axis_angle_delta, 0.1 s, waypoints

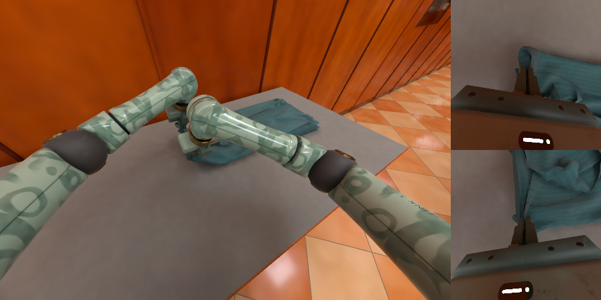R 569 99 857, 36 28 -89, 51 -86 -7, 3. L 714 174 859, 29 25 -92, 52 -85 -7, 3. Base. Head 0 45. Camera 220 0 1218, 71 0 -71, 0 -100 0

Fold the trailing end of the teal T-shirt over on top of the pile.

right position: 0.5 -2.0 1.5; rotation: 0.87 -0.14 0.47 1.8; gripper: 0.0
left position: 1.0 -2.5 1.5; rotation: 0.90 -0.29 0.32 2.5; gripper: 0.0
base: 0.0 0.0 0.0
head: 0.2 -0.1
